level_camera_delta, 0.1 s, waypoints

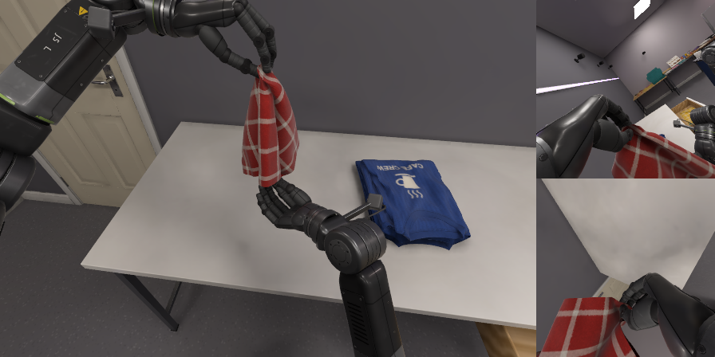R 11 378 378, -62 -31 72, -13 95 29, 0, tips 16 46 120, 21 59 124, 4 59 124, -12 59 122, -28 61 109. L -12 149 396, 64 77 -8, -76 64 10, 1, tips 15 -41 123, 20 -56 125, 4 -57 125, -12 -52 122, -27 -54 109. Base. Head -3 45. Camera 1486, 0 70 71, 100 0 0

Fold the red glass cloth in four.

R500500500500500499500t501506498i499494498m500498500r500497500l500497500 L500500499500500500499t501487495i500508497m500505498r500500500l500500500 B500500500 E501502
